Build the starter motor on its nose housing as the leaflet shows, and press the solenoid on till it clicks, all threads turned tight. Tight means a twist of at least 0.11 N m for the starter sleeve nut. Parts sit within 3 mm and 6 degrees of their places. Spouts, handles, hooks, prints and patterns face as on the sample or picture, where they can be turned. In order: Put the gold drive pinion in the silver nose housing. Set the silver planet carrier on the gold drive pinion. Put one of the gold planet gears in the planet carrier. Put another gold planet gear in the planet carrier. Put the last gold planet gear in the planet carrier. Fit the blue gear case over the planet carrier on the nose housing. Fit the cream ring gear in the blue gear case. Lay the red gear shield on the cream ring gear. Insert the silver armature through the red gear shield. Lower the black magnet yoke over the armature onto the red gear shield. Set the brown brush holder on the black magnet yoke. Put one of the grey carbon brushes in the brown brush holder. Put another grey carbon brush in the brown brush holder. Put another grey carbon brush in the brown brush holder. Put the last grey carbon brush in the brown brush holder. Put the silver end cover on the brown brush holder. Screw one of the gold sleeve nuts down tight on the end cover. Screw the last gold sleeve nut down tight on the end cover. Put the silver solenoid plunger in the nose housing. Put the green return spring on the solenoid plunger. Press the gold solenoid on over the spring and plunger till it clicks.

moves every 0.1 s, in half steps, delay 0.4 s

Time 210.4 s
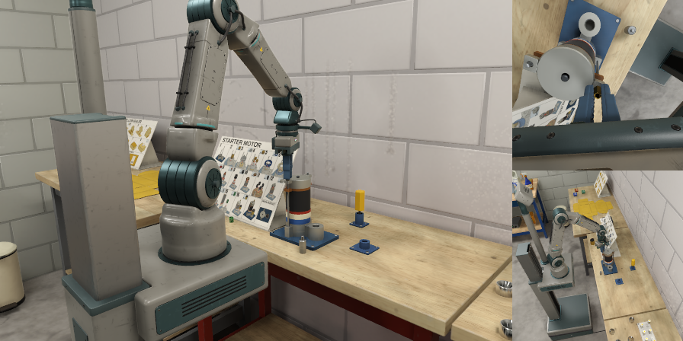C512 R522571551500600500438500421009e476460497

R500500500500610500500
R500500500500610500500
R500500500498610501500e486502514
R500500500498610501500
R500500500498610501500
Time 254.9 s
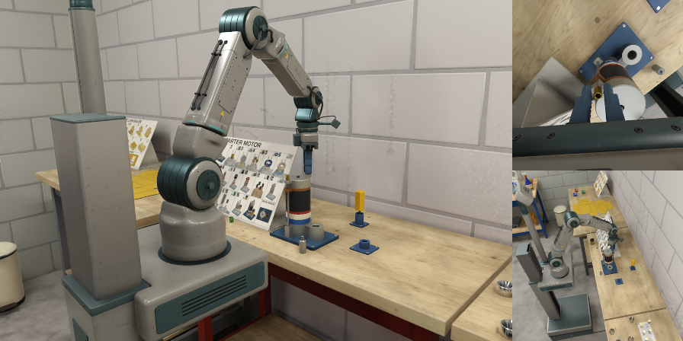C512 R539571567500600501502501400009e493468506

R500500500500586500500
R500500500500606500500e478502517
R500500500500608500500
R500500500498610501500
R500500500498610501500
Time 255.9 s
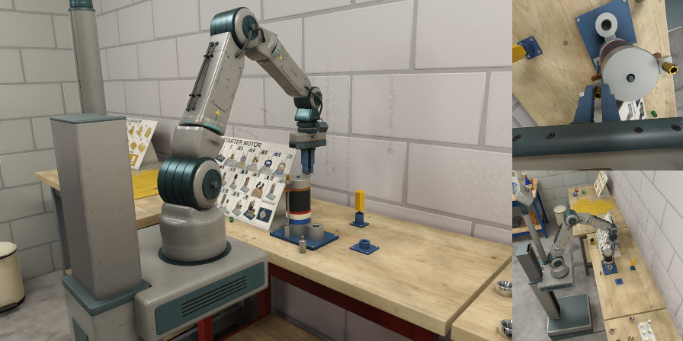C512 R539571567500600501403500474009e487468511

R499500498500608500500
R499500498500608500500
R499500498498610501500
R499500498498610501500
R499500498500610500500e474510526
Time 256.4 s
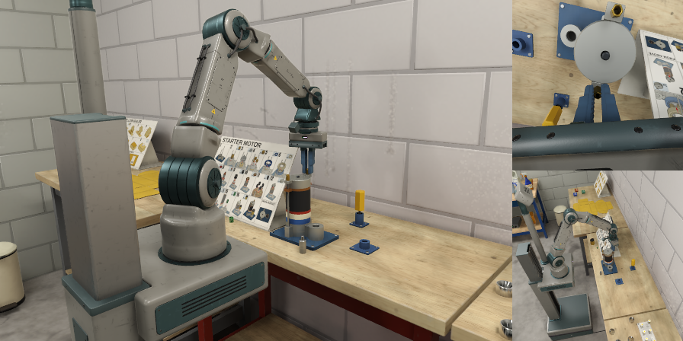C512 R540571567500600501433500574009e482469516

R499500498500610500500
R499500498500610500500
R500500500500610500500
R500500500500610500500
R500500500500610500500
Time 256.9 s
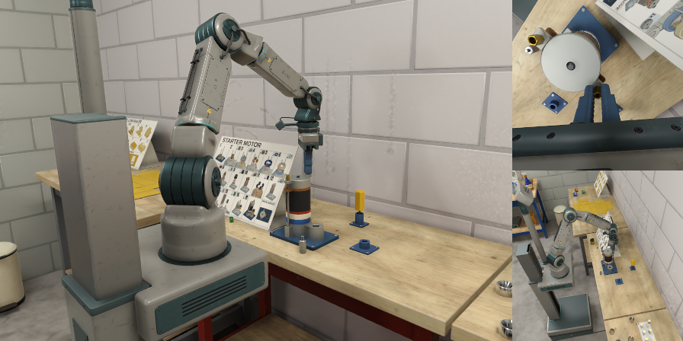C512 R540571567500600500527500596009e476471522

R500500500500610500500
R500500500500610500500e472522532
R500500500500610500500
R500500500500608500500
R500500500500602500500
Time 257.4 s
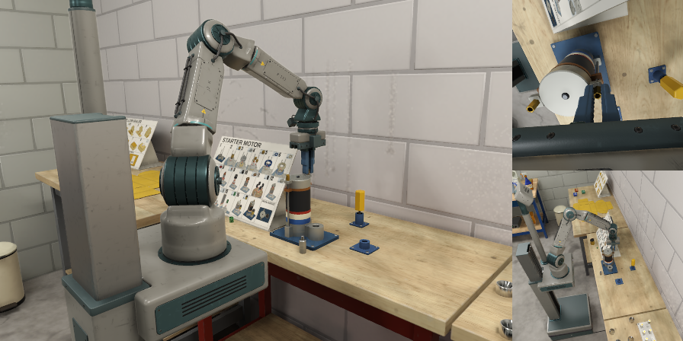C512 R539571567500600500593500538009e470475528

R500500500500566500500
hold
hold
hold
R500500500500500500510
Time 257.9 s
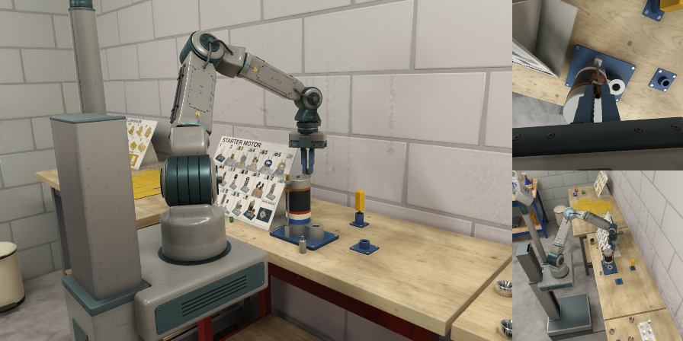C512 R539571567500600501588501453009e464480535

R500500500500500500508
hold
hold
R502500499500476500500
R502500499500434500500
R500500500500402500500
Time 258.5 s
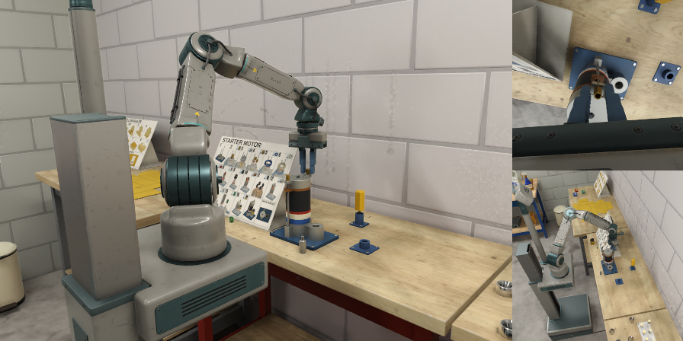C512 R539571567500600501587501451017e464481535

R500500500500390500500e523480474
R500500500500390500500
R500500500500390500500
R500498500500390500500
R500498500500390500500
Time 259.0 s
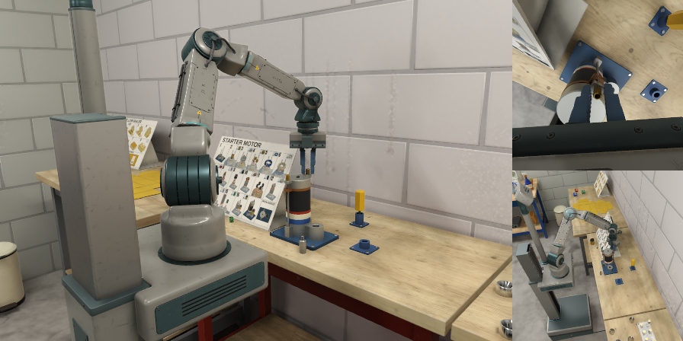C512 R539571567500600500599500511017e468477530

R500500500500392500500
R499500498500392500500
R500500500500390500500e521492481
R500500500500390500500
R500500500498390501500
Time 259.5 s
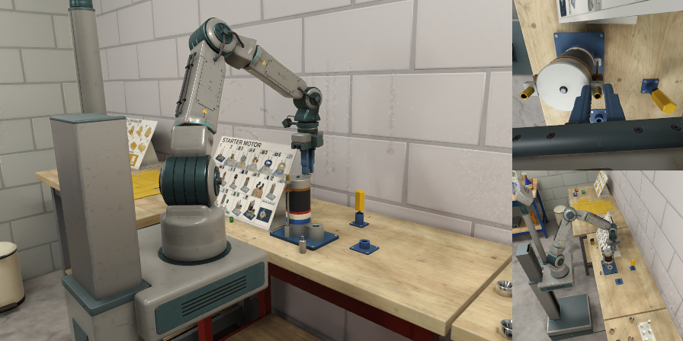C512 R539571567500600500544500590017e475472523

R502498499500390500500
R502500499500390500500
R500500500500390500500
R498500501500390500500
R500500500500392500500e516496488
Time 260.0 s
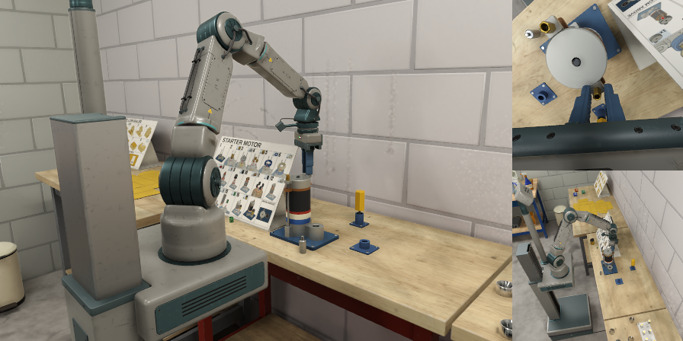C512 R540571567500600500447500585017e481470517

R499500498500392500500
R500500500500390500500
R500500500500390500500
R500500500500390500500
R500500500500390500500
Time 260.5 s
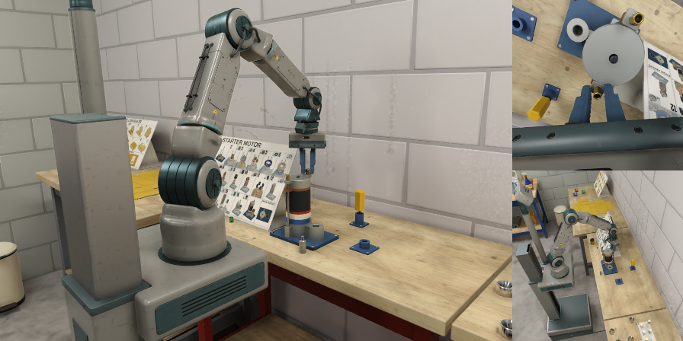C512 R539571567500600500401500512017e485468513

R500498500500390500500e514500489
R500498500500390500500
R500500500501390502500
R500500500501414502500
R502500499500458500500
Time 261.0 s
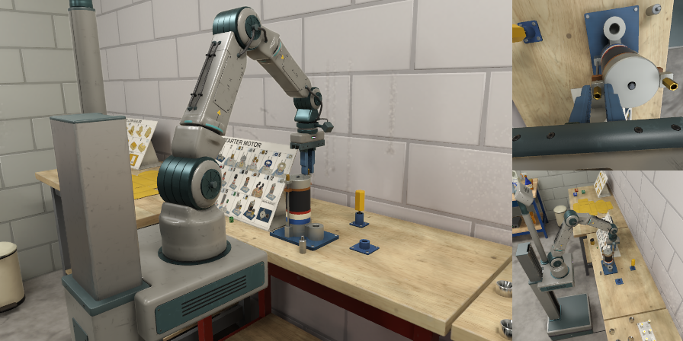C512 R539571567500600500437500422017e490468509

hold
hold
hold
R500500500500500500483
hold
